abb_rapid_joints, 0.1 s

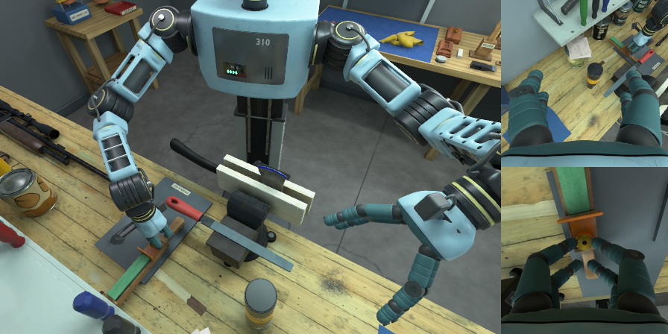R joints 54 32 -63 82 -120 91 -19, 522 -175 62, 0 0 -100, -49 -87 0, 18, tips 18 -17 130, 19 17 130, -19 12 128, -19 -12 129. L joints 73 44 -33 68 -87 90 -132, 623 264 388, 36 -65 -67, -87 -49 0, 112, tips 19 66 131, 19 -66 131, -19 -66 131, -19 66 131. Torso joints 794. Base. Camera 782 142 753, -62 -13 -77, -20 98 0
T_ROB_R: MoveAbsJ [54.2,32.5,-62.5,82.2,-120.4,91.2,-18.7], vmax, fine, tool0;
T_ROB_R: g_MoveTo 18.2;
T_ROB_R: Set_thumb [18.2,-17.0,130.3];
T_ROB_R: Set_index [18.6,17.3,130.2];
T_ROB_R: Set_middle [-18.6,11.8,128.3];
T_ROB_R: Set_ring [-18.6,-11.7,128.7];
T_ROB_L: MoveAbsJ [72.7,43.8,-33.2,67.6,-86.8,90.0,-132.0], vmax, fine, tool0;
T_ROB_L: g_MoveTo 111.7;
T_ROB_L: Set_thumb [18.6,66.1,131.1];
T_ROB_L: Set_index [18.6,-66.1,131.0];
T_ROB_L: Set_middle [-18.6,-66.1,131.0];
T_ROB_L: Set_ring [-18.6,66.1,131.0];
Set_torso [793.7];
Set_base [0.0,0.0,0.0];

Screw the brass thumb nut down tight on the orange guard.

T_ROB_R: MoveAbsJ [52.6,28.9,-59.0,79.3,-123.9,93.0,14.3], vmax, fine, tool0;
T_ROB_R: g_MoveTo 3.4;
T_ROB_R: Set_thumb [18.4,-12.6,128.7];
T_ROB_R: Set_index [18.6,10.7,128.4];
T_ROB_R: Set_middle [-18.6,11.5,128.0];
T_ROB_R: Set_ring [-18.6,-11.3,128.0];
T_ROB_L: MoveAbsJ [72.7,43.7,-33.2,67.5,-86.8,90.0,-132.1], vmax, fine, tool0;
T_ROB_L: Set_middle [-18.6,-66.2,131.0];
T_ROB_L: Set_ring [-18.6,66.2,131.0];
Set_base [-0.1,0.2,0.0];
